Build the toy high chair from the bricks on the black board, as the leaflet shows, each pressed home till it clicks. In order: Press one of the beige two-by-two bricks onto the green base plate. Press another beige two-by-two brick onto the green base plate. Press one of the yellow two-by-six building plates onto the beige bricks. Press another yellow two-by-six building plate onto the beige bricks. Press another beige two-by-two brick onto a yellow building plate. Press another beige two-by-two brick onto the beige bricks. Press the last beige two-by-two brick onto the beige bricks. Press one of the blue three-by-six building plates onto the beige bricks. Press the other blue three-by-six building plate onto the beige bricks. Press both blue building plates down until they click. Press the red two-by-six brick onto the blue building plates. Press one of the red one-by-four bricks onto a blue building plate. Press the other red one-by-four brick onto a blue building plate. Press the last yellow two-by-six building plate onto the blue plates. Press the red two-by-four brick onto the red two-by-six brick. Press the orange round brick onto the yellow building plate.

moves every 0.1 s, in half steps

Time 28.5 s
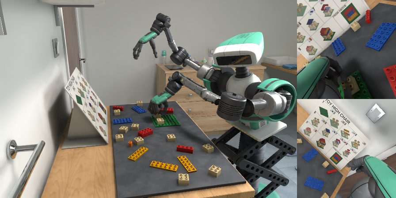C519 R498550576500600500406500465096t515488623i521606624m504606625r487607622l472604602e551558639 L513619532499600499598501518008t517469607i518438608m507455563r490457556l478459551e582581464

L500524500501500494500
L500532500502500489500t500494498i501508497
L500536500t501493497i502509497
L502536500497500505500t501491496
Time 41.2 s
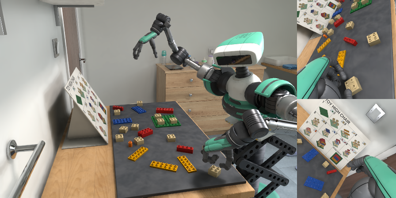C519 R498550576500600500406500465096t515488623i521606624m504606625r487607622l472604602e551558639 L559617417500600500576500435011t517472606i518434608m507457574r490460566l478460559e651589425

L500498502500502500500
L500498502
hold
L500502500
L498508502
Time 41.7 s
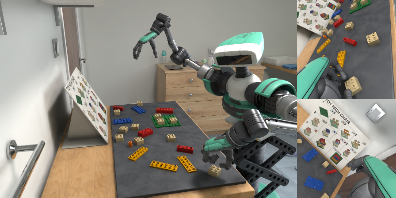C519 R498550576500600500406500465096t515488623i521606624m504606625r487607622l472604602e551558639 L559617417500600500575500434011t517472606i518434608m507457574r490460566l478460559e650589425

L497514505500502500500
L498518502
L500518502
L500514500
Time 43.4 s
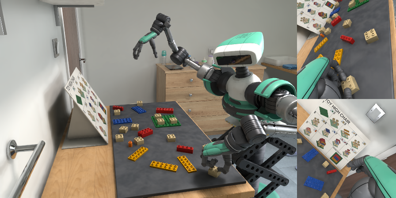C519 R498550577500600500406500465096t515488623i521606624m504606625r487607622l472604602e551558639 L558621418500600500575500434007t517469606i518437607m507457573r490460565l479460558e651590425

Lt501489495i502510495m500500497r500500497l501500497
L500498502t501488495i502512495m500500497r500500497
L499490506m500500497r500500497l500500498
L497480515500504500500t501490495i502510495m500500497r500500497l500500498e500490500
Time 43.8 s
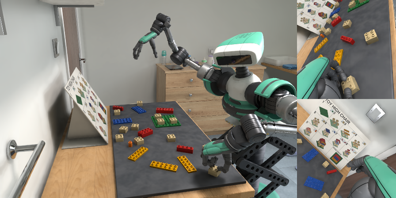C519 R498550576500600500406500465096t515488623i521606624m504606625r487607622l472604602e551558639 L558620419500600500575500434007t517469607i518438608m507457569r490460561l479460555e651590425

L490472539500508500500t501491496i502508496m500500497r500500497l500499498
L483470565500510500500m500500497r500499497l500499498
L475472597500514500500m500500497l500499498
L470472619500520500500t501494497i501506497m500500497r500499498l500499498
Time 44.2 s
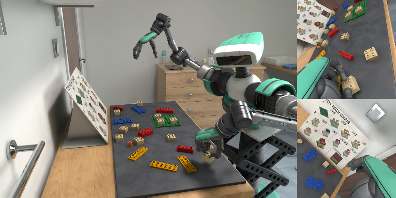C519 R498550576500600500406500465096t515488623i521606624m504606625r487607622l472604602e551559639 L554615434500600500569500427007t517469607i518438608m507457565r490459558l478459553e648588425

L468474629500522500500r500499498l500499498
L466478632502522500500m500499498
L466480632502520500500r499499499e440492504
L467484634502522500500m500499499r499498499e435490510
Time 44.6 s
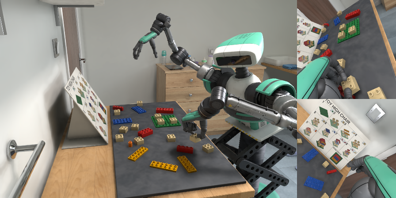C519 R498550576500600500406500465096t515488623i521606624m504606625r487607622l472604602e551559639 L547610460501600500557499418008t518469607i518438608m507456563r490458556l478458551e638588426

L469486633500522500500t501493497i501507497e429490513
L469486633502522502500
L468492631502520500500i501507496
L464488630502520500500t501492496i501508496
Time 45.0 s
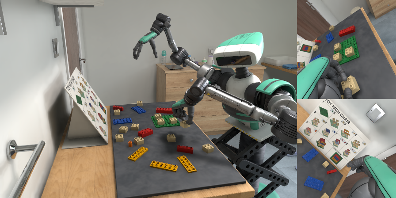C519 R498550576500600500406500465096t515488623i521606624m504606625r487607622l472604602e551559639 L541608484501600500545500411008t518469607i518438608m507455563r490457556l478458551e621586429

L466492632500522500500e409488543
L468496631500522502500t501491495i501509495e411486551
L468500631500522502500t501489495i502510495e412488559
L468508629502520502500t501488494i502511494e412496567
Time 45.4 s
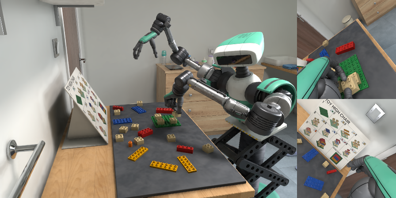C519 R498550577500600500406500465096t515488623i521606624m504606625r487607622l472604602e551558639 L534607514501600500529499404008t518469607i518438608m507455563r490457556l478458551e602584440

L468518623502520500500e421500570
L472530610500518500500t501487494i502512494e434506567
L483540573500512502500e458514545
L491540537e485518517
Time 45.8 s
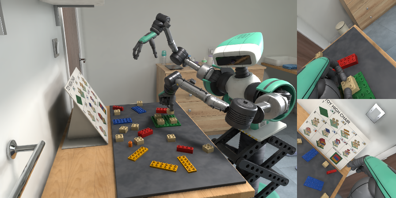C519 R498550577500600500406500465096t515488623i521606624m504606625r487607622l472604602e551559639 L529614534501600499518499402007t517469607i518438608m507455563r490457556l478458551e588584453

L498528509
hold
hold
hold
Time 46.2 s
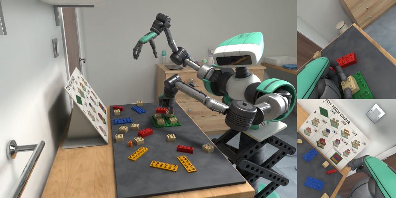C519 R498550576500600500406500465096t515488623i521606624m504606625r487607622l472604602e551559639 L529616534501600500518500402007t517469607i518438608m507455563r490457556l478458551e588586454

L502504498500504500500
L504508497502506502500
L502508498
L502506498
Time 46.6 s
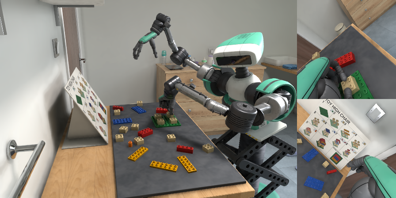C519 R498550576500600500406500465096t515488623i521606624m504606625r487607622l472604602e551559639 L529618534500600501516501401007t517469607i518438608m507455563r490457556l478458551e588588453

L500506500
L500508500498500500500
L500516502496500499500
L500526502491500498500
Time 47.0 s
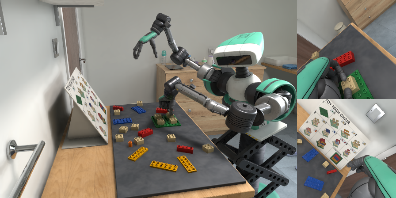C519 R498550576500600500406500465096t515488623i521606624m504606625r487607622l472604602e551559639 L529619534500600500516500401008t517469607i518438608m507455563r490457556l478458551e588588453

L500536502489500496500
L500544502
L502544500506502499500
L502544498519502502500
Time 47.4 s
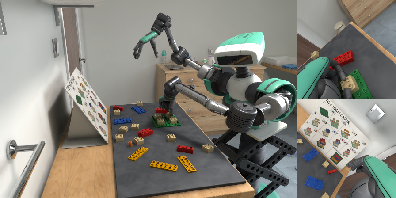C519 R499550576500600500407500465096t515488623i521606624m504606625r487607622l472604602e551559639 L529619534499600501516502401008t518469605i518437606m507455563r490457556l478458551e588588454

L494502501496500499500
R494502499 L495502503
R495500503
hold
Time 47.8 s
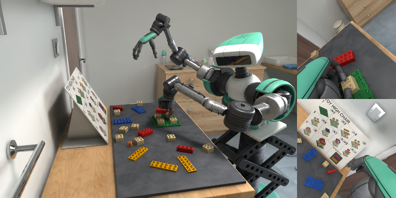C519 R498550577500600500406500465096t515488623i521606624m504606625r487607622l472604602e551559639 L528619534500600497516497401008t517469606i518438607m507455563r490457556l478458551e587588454

hold
L500504500
L500502500
hold
L500500500
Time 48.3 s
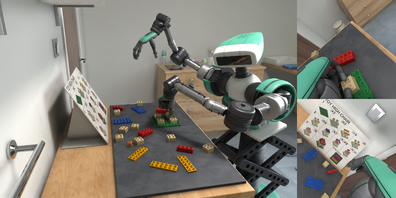C519 R498550577500600500406500465096t515488623i521606624m504606625r487607622l472604602e551559639 L528619534500600498516498401007t517469607i518438608m507455563r490457556l478458551e587588455

hold
L500498500
L500496500
L500494500
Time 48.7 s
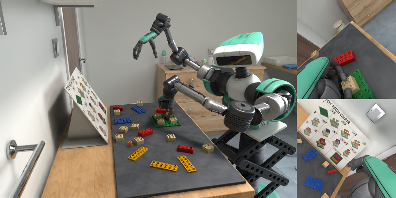C519 R498550576500600500406500465096t515488623i521606624m504606625r487607622l472604602e551559639 L528618534500600497516497401007t517469607i518438608m507455563r490457556l478458551e587588455

hold
hold
hold
L504498501
L506496501502500502500t501486493
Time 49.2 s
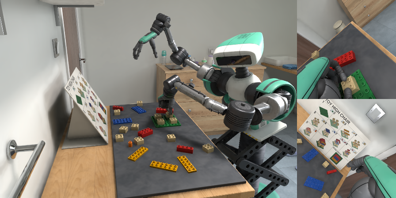C519 R498550576500600500406500465096t515488623i521606624m504606625r487607622l472604602e551559639 L528618534500600497516497401007t517469607i518438608m507455563r490457556l478458551e587587455

L506498501
hold
L500502500
L500504500
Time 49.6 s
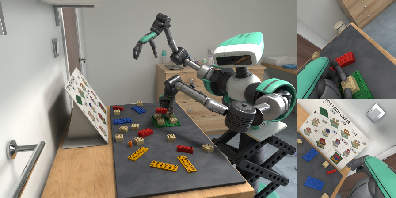C519 R498550576500600500406500465096t515488623i521606624m504606625r487607622l472604602e551559639 L529618534500600498516498401007t517469607i518438608m507455563r490457556l478458551e588588454

L500506500
L500508500
L500516500496500499500e500496502
L500526502493500497500
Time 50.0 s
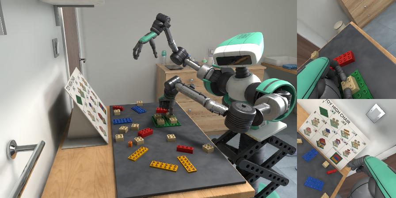C519 R498550576500600500406500465096t515488623i521606624m504606625r487607622l472604602e551559639 L529619534500600498516498401007t517469607i518438608m507455563r490457556l478458551e588588454

L500534502489500498500
L502536500
L502538500508500498500
L502536498520500500500
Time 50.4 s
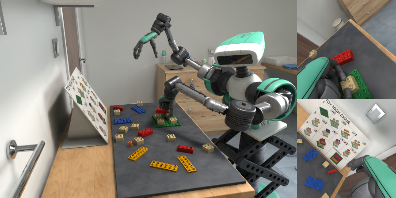C519 R498550576500600500406500465096t515488623i521606624m504606625r487607622l472604602e551558639 L529620534499600497517497401008t517469606i518438606m507455563r490457556l478458551e588588454

L502536498508500500500
L500532502489502498500t501487496
L501518504
L500504502495502497500
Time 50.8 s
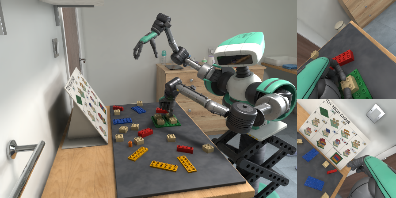C519 R498550576500600500406500465096t515488623i521606624m504606625r487607622l472604602e551559639 L529620534499600498517499401008t517469606i518437606m507455563r490457556l478458551e588589454

L502502502
hold
hold
hold
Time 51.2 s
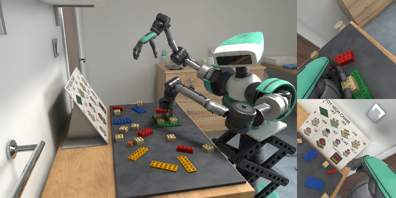C519 R498550576500600500406500465096t515488623i521606624m504606625r487607622l472604602e551558639 L529620534499600499516499401008t517469607i518438608m507455563r490457556l478458551e588589454

L500502500500500498500t501490495i502509496
L502498500t500496499i500503499
L502488498500498500500t500501500i500499500
L500478490500492500500t500502500e508482490
